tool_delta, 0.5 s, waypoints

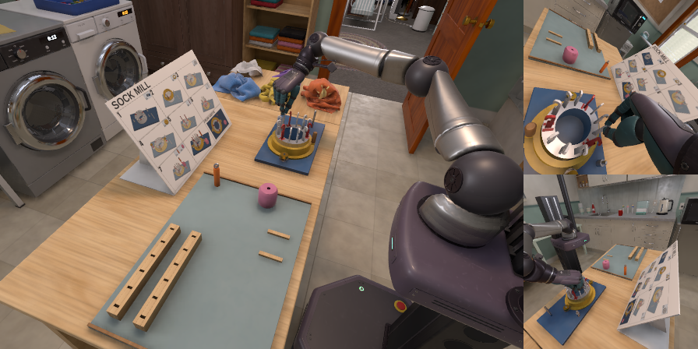R 112 493 873, -5 100 -7, -80 -8 -60, 0, tips 15 39 124, 17 53 126, 6 45 63, -10 43 56, -22 42 51. Base. Camera 624, 5 67 74, 100 -7 0

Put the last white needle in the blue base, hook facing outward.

R499500505t500504499i500496499m500499500r500500500l501499501 B500500500
